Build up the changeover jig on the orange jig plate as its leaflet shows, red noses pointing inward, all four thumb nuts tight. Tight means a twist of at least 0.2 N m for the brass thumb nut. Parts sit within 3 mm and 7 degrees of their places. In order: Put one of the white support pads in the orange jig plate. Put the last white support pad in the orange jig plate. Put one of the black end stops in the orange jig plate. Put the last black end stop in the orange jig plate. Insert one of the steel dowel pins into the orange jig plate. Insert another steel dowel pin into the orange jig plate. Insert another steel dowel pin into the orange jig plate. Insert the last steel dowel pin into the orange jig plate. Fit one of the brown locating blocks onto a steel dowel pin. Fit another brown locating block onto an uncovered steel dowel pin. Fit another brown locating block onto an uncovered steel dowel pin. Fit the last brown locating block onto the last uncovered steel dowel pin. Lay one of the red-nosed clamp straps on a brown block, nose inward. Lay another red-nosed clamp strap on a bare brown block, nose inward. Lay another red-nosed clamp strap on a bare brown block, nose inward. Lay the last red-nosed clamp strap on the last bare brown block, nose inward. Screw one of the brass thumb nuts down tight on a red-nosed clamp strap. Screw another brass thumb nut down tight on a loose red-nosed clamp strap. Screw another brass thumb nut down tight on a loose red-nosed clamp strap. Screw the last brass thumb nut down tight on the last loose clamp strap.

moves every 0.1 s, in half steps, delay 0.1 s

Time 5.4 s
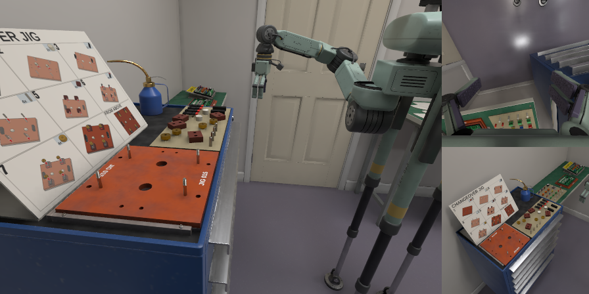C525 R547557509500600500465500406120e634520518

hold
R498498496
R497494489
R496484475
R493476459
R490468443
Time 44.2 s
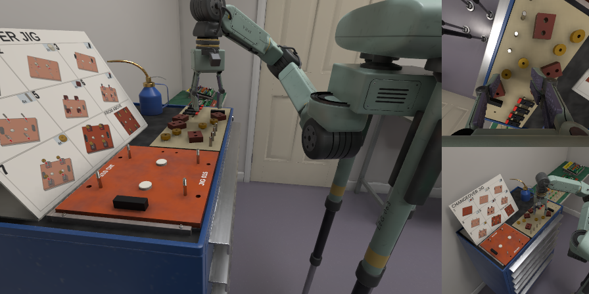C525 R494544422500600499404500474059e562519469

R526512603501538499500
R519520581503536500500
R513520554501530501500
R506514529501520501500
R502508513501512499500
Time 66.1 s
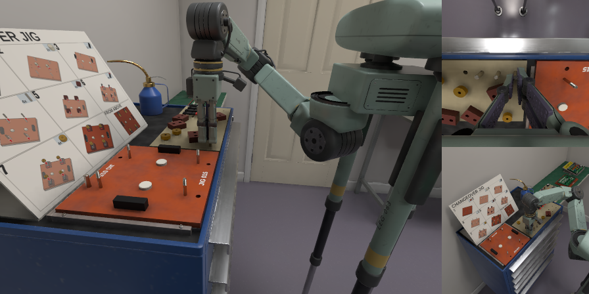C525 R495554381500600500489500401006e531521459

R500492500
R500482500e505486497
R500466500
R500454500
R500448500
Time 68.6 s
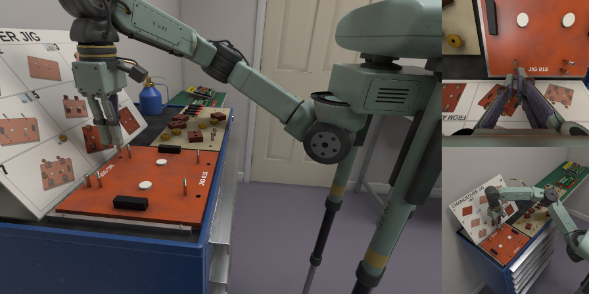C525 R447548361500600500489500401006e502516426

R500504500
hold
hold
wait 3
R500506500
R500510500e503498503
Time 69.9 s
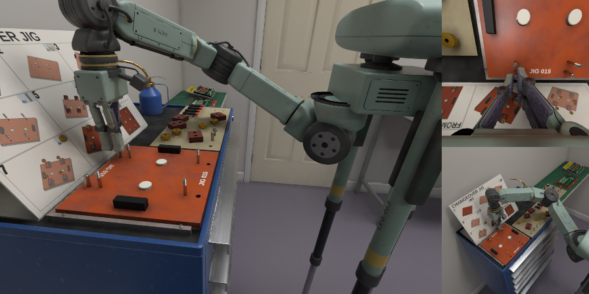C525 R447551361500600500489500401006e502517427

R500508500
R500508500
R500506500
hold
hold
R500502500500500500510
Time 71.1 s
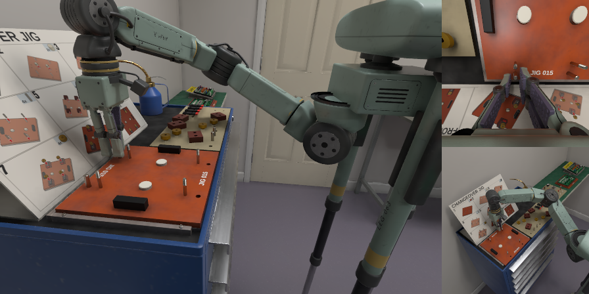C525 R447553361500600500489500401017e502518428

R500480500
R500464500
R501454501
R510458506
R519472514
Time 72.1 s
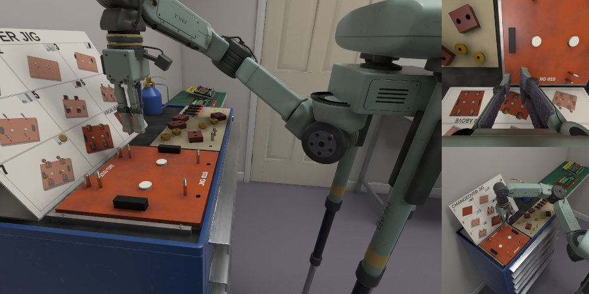C525 R459543370499600500489500401017e512513437

R601500579e583510582
R599500578e586514574
R601502576e588522570
R586508566e575528557
R568514553e573516544
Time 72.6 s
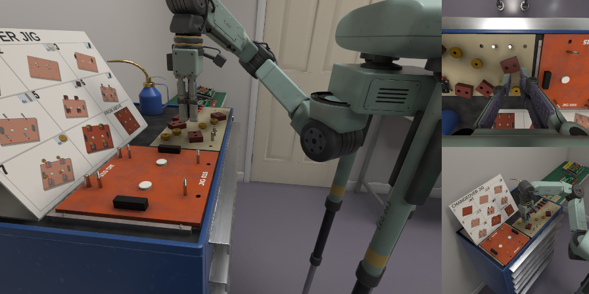C525 R488543392499600500489500401017e538519461

R544514534e562498526
R527508518e542490510
R512506508e520494505
hold
hold
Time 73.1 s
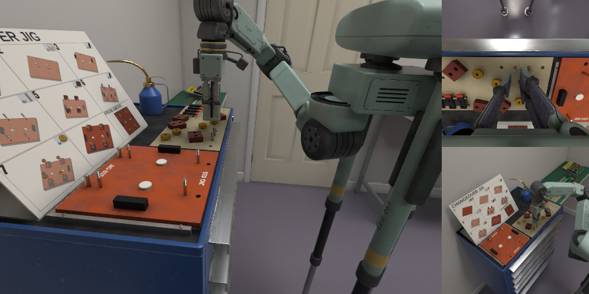C525 R497545399500600500489500401017e548519465

hold
hold
R500510500
R500520500
R501526501
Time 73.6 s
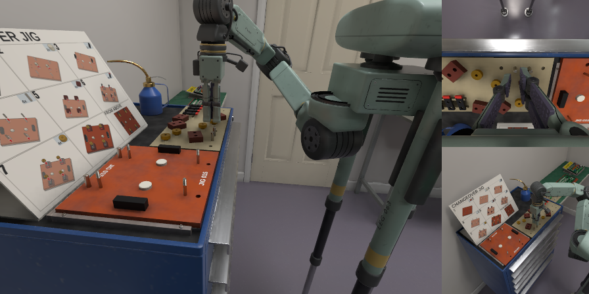C525 R497548399500600500489500401017e548520466

R501526501
R500522500
R500518500
R500514500
R500512500
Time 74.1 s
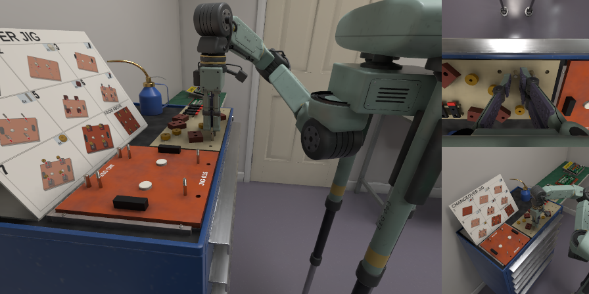C525 R497553399500600500489500401017e548523467

R500508500
hold
hold
R499500501500500500483
hold
hold
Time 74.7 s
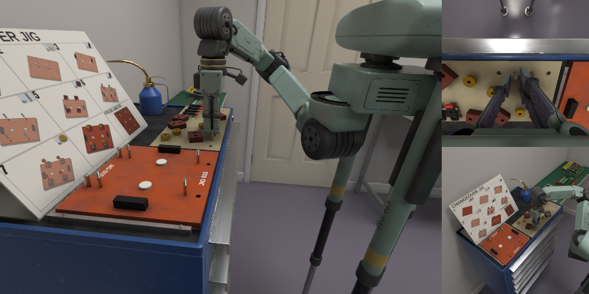C525 R497554399500600500489500401015e548523467

hold
hold
hold
hold
hold
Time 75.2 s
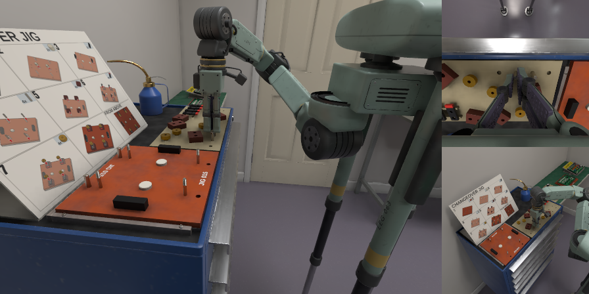C525 R497554399500600500489500401007e548523467

R501492499
R501482499
R500466500
R500454500e502474489
R500446500e502468486
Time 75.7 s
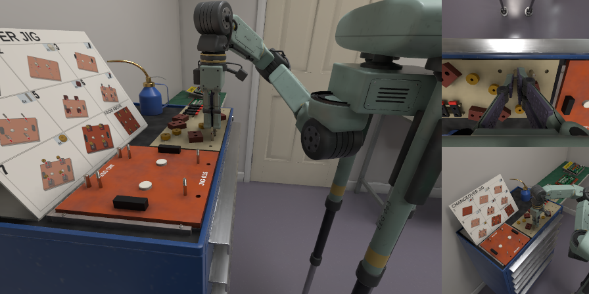C525 R497550399500600500489500401006e548521467

R499448499e499472486
R499460489500498500500
R499474477
R497486455500496500500
R496496432500494500500
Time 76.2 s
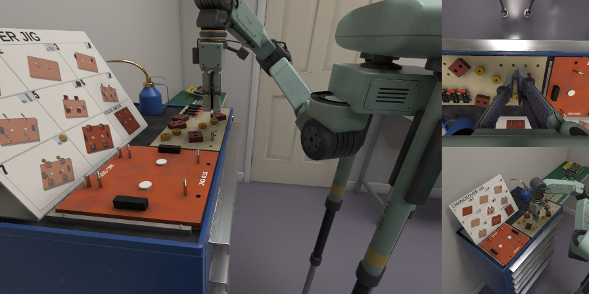C525 R497539397500600500490500401006e547514463

R493502408500494500500e453460453
R491502390500494500500e431468442
R492500386499496501500e406492435
R490500382499496501500e395504425
R492500383499494501500e397510417
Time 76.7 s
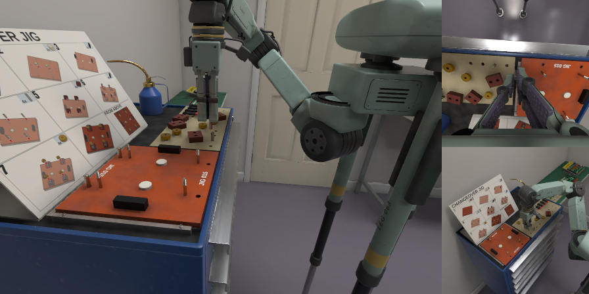C525 R495538369500600501495501400006e524508445

R493500379497494500500e411502407
R492500380497494500500e419506401
R492500386e432504399
R493502403499496501500
R494500422499494501500e465504428
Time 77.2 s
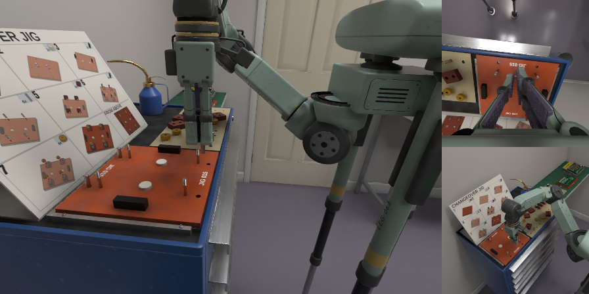C525 R492538338501600501500501400006e505508420

R496500448e470514449
R497504470e476520470
R499520489500498500500
R500536497
R499540501
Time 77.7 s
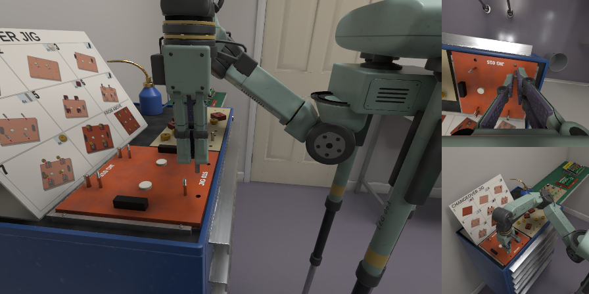C525 R492540328500600500503500400006e499511412

R499534501
R500524500
R500516500
R500508500
R500504500
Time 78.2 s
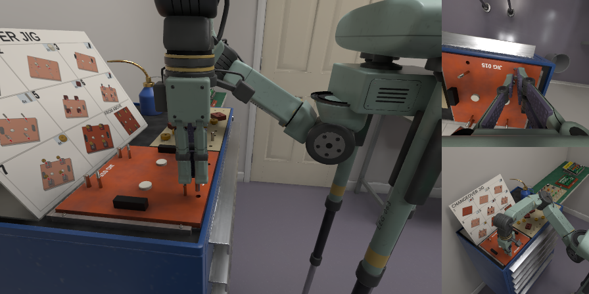C525 R492548328500600500503500400006e498515414

hold
hold
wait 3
R500504500
R500510500
R500512500
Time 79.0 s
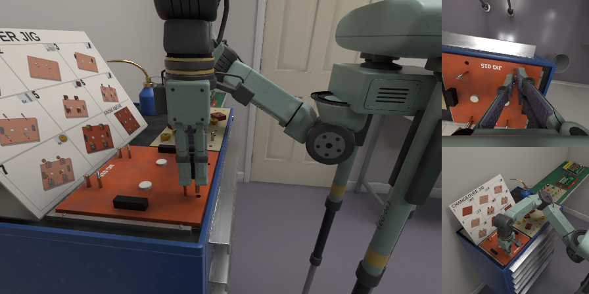C525 R492549328500600500503500400006e497515414

R501510501
R501508501
R500508500
R499508499
R500508500
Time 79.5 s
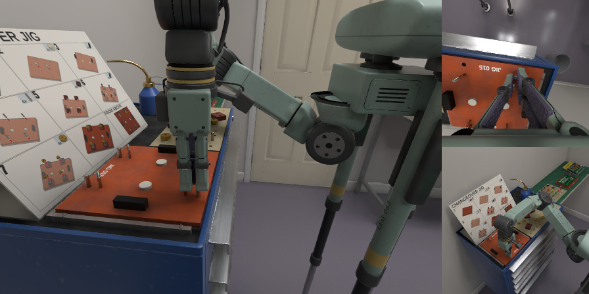C525 R492551328500600500503500400006e497516414

R500508500
R499506501
hold
R500502500
hold
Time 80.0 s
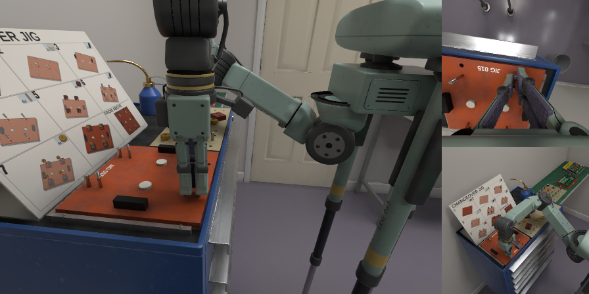C525 R492553328500600500503500400006e497517415

hold
R500500500499500501510
R500500500499500501509
R500500500500500500500
hold
hold
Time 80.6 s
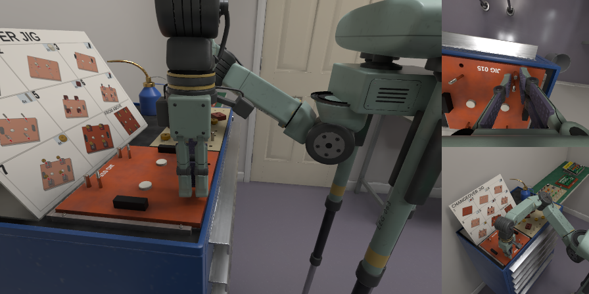C525 R492553328500600500503500400016e497517415

hold
R500492500
R500482500
R500464500
R499454501
R502458510500496500500
